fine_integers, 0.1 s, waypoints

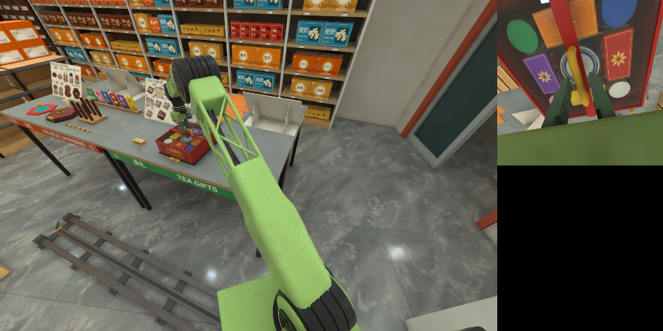R 1048 274 127, 0 0 -100, -75 66 0, 31. Base. Head -16 43. Camera 19 172 746, 70 -20 -69, -28 -96 0
104769,27403,12718,-12945,28602,44,3138,0,0,0,-2797,7574

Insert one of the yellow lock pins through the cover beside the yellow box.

104768,27403,14719,-12948,28620,-73,2638,-37,-49,-5,-2833,7584
